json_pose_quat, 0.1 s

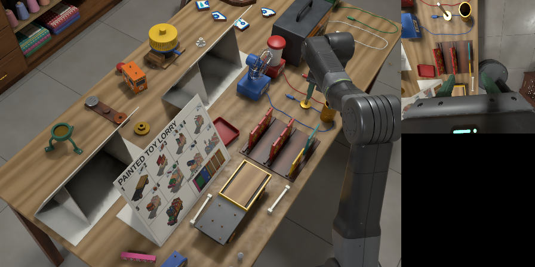R 606 -125 311, 0 0 -100, -72 -69 0, 63. Base. Camera -205 456 1379, 58 -14 -80, -23 -97 0
{"arm": {"position": [0.606, -0.125, 0.311], "rotation": [0.001, -0.919, 0.393, 0.001], "gripper": 0.063}, "base": [0.000, 0.000, 0.000]}

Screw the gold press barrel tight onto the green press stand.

{"base": [0.025, -0.021, 0.020]}
